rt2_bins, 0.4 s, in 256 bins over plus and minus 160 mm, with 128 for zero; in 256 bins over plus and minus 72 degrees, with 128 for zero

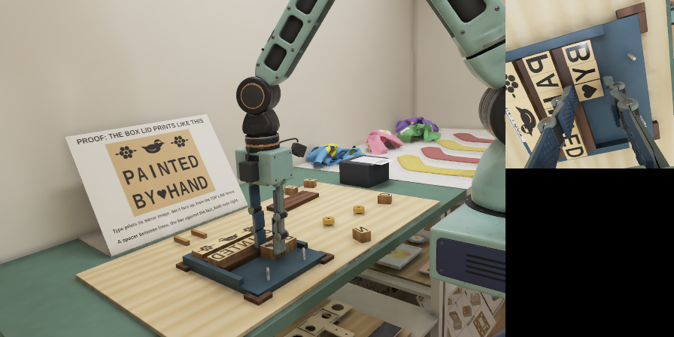R 406 178 57, 0 0 -100, -100 0 0, 38. Base. Camera -134 728 379, 70 -68 -22, -71 -70 -8

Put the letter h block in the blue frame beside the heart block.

0 135 116 146 128 128 129 166 128 128 128
